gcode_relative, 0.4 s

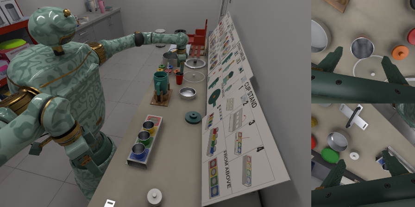R 372 -318 251, 22 -1 -98, -75 63 -17, 82. L 527 556 128, 0 0 -100, -35 94 0, 88. Base. Camera 645 -520 698, -22 74 -64, 97 25 -5

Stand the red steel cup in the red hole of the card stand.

T2 G91 G1 X-0.1 Y0.7 Z-2.7
